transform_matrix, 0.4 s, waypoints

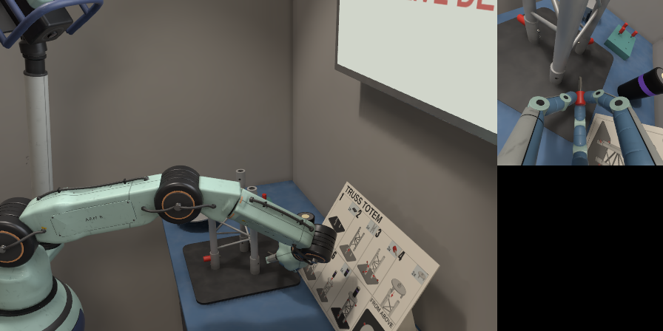R 525 303 71, -43 65 -63, 85 52 -4, 12, tips 0 -14 146, 13 7 146, -12 6 146. Base. Camera 622 -834 858, -14 91 -40, 99 13 -4
matrix: -0.299 0.853 -0.427 0.525 0.555 0.520 0.649 0.303 0.776 -0.043 -0.629 0.071; gripper: 0.012; thumb: 0.000 -0.014 0.146; index: 0.013 0.007 0.146; middle: -0.012 0.006 0.146
base: 0.000 0.000 0.000

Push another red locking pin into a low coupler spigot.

matrix: -0.290 0.826 -0.484 0.512 0.532 0.559 0.635 0.273 0.795 -0.074 -0.602 0.051; gripper: 0.000; thumb: 0.000 -0.002 0.140; index: -0.002 -0.003 0.137; middle: 0.003 -0.002 0.137
